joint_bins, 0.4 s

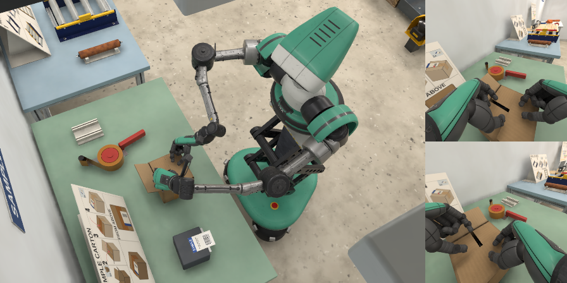R joints 98 26 -99 104 37 -89 153, 590 -28 139, 51 33 -79, 54 -84 0, 5, tips 15 33 124, 15 61 126, 6 44 74, -10 40 66, -22 39 60. L joints 76 12 -38 49 80 -76 -8, 648 15 163, -33 -43 -84, -77 63 -2, 21, tips 14 -22 124, 15 -73 125, 6 -43 74, -9 -41 66, -21 -39 59. Torso joints 223. Base. Camera 872 692 1577, -27 -44 -86, -89 46 5

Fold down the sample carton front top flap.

128 129 128 128 128 128 128 24 128 128 128 128 129 128 128 128 128 128 128 128 128 128 128 120 147 144 127 125 144 152 63 128 128 128 128 128 128 128 128 128 128 128 128 128 128 128 128 128 128 128
